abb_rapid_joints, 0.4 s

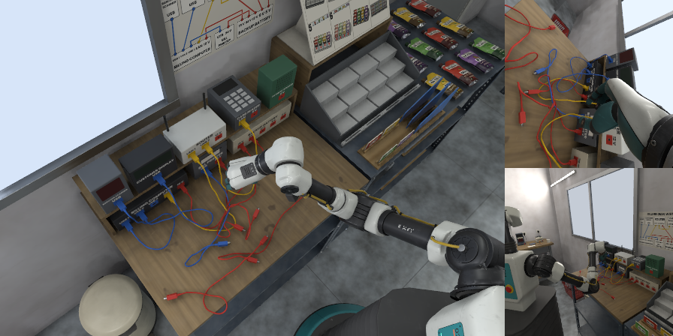R joints 35 32 105 33 -93 -29, 558 -396 1016, 19 -34 -92, 87 49 0, 17, tips 15 24 124, 15 69 125, 7 44 74, -10 40 66, -22 39 60. Torso joints 332. Base. Camera 502 108 1967, 2 -51 -86, -99 -12 5
MoveAbsJ [35.3,31.9,105.3,32.9,-93.0,-28.8], vmax, fine, tool0;
g_MoveTo 17.1;
Set_thumb [15.0,24.4,124.2];
Set_index [15.4,69.5,125.5];
Set_middle [6.6,43.5,74.0];
Set_ring [-10.3,40.4,65.8];
Set_little [-21.6,39.3,59.9];
Set_torso [331.9];
Set_base [0.0,0.0,0.0];

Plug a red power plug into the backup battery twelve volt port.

MoveAbsJ [27.1,34.3,107.5,32.9,-78.9,-43.5], vmax, fine, tool0;
g_MoveTo 17.0;
Set_thumb [15.2,24.9,124.2];
Set_index [15.3,69.6,125.5];
Set_middle [6.5,42.7,73.3];
Set_little [-21.4,39.3,60.1];
